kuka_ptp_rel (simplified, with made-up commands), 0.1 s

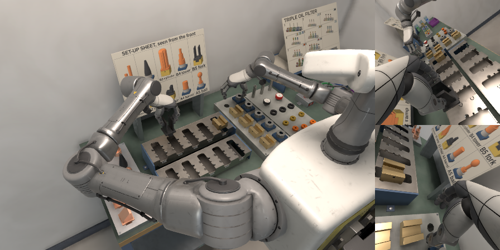R joints 35 48 -29 95 66 -66 -22, 695 -298 128, 7 -6 -100, 60 80 0, 67, tips 12 10 134, 26 93 136, 7 92 136, -11 44 71. L joints 59 45 -52 98 93 -68 -34, 639 91 197, 0 0 -100, 0 100 0, 28, tips 15 -30 134, 26 -74 135, 6 -74 135, -11 -47 60. Torso joints 868. Base. Camera -81 415 975, 61 -35 -71, -50 -86 0

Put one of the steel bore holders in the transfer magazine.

R: PTP_REL {A1 0.16, A2 -0.26, A3 0.41, A4 -2.01, A5 -0.41, A6 0.45, A7 1.37}
R: GRIP(66.4)
L: PTP_REL {A1 0.98, A2 -2.36, A3 -0.89, A4 -0.07, A5 -1.76, A6 0.38, A7 2.57}
L: GRIP(13.4)
